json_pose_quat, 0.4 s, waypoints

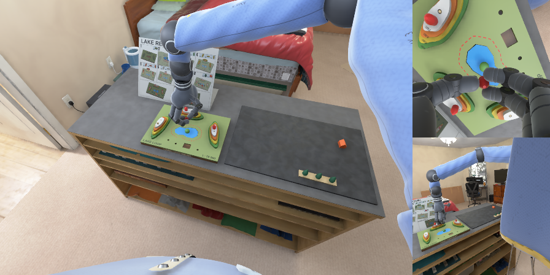R 698 213 100, -1 -1 -100, -76 64 0, 4, tips 0 -14 158, 15 12 160, -15 12 160. Base. Camera 132 14 718, 61 12 -78, 20 -98 0
{"arm": {"position": [0.698, 0.213, 0.100], "rotation": [0.005, 0.422, -0.907, 0.001], "gripper": 0.004, "thumb": [0.000, -0.014, 0.158], "index": [0.015, 0.012, 0.160], "middle": [-0.015, 0.012, 0.160]}, "base": [0.000, 0.000, 0.000]}

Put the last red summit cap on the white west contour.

{"arm": {"position": [0.692, 0.318, 0.094], "rotation": [0.001, 0.308, -0.951, -0.001], "gripper": 0.000, "thumb": [0.000, -0.012, 0.157], "index": [0.015, 0.011, 0.159], "middle": [-0.015, 0.010, 0.159]}, "base": [0.000, 0.001, 0.000]}
